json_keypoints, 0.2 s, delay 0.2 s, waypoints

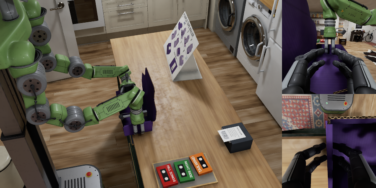R 494 -116 894, -1 4 -100, -2 100 4, 11, tips 19 -14 144, 18 13 143, -18 13 143, -18 -13 143. L 494 55 960, 3 -100 -5, -100 -2 -1, 22, tips 19 19 146, 18 -19 147, -18 -19 147, -18 19 146. Base. Camera 366 -1218 2112, 11 75 -66, 98 -19 -5
{"right": {"points": [494.3, -120.1, 1014.1, 493.9, -131.4, 893.6, 493.2, -100.2, 894.7], "thumb": [18.6, -14.4, 143.9], "index": [18.4, 12.8, 143.5], "middle": [-18.4, 12.8, 142.9], "ring": [-18.4, -12.8, 142.7]}, "left": {"points": [490.5, 174.8, 966.8, 472.5, 54.5, 960.2, 514.5, 55.5, 960.4], "thumb": [18.6, 19.1, 146.5], "index": [18.4, -18.9, 146.8], "middle": [-18.4, -18.5, 146.9], "ring": [-18.4, 18.5, 146.5]}, "base": [0.0, 0.0, 0.000]}

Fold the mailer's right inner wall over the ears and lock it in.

{"right": {"points": [496.1, -120.9, 1013.7, 495.1, -130.2, 893.3, 494.5, -101.8, 894.4], "thumb": [18.6, -13.7, 143.8], "index": [18.4, 9.8, 142.4], "middle": [-18.4, 11.5, 143.2], "ring": [-18.4, -13.0, 142.5]}, "left": {"points": [489.2, 162.9, 957.7, 470.0, 42.6, 954.2, 512.3, 43.4, 953.8], "thumb": [18.2, 19.2, 146.6], "index": [18.4, -19.2, 146.9], "middle": [-18.4, -19.5, 147.1], "ring": [-18.4, 18.5, 146.7]}, "base": [-0.2, 0.1, 0.000]}
